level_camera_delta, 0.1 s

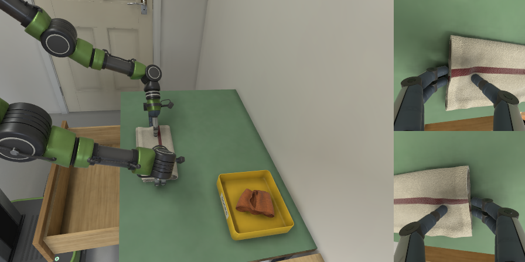R -48 792 558, -2 98 19, 16 19 -97, 44, tips 0 -31 145, 12 30 147, -12 30 146. L -93 792 791, 5 98 -18, 23 -18 -96, 43, tips 0 31 146, 12 -29 147, -12 -30 146. Base. Camera 1664, 8 70 71, 99 -12 0

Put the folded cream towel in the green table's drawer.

R499501502500500500492t500505500i500495500m500496500 L500502497499500500491t500494500i500505500m500504500
